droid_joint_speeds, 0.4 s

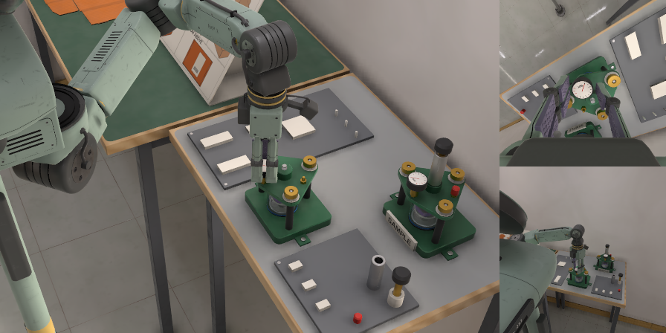R joints -39 106 64 121 -117 -103 123, 550 -159 143, 0 0 -100, 54 84 0, 45. Torso joints 590. Base. Camera 64 -927 1005, 37 62 -69, 86 -50 1

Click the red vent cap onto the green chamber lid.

[0.35, 0.12, 0.09, -0.24, 0.00, 0.03, -0.03, 0.80, 0.001, 0.000, 0.000, 0.000]
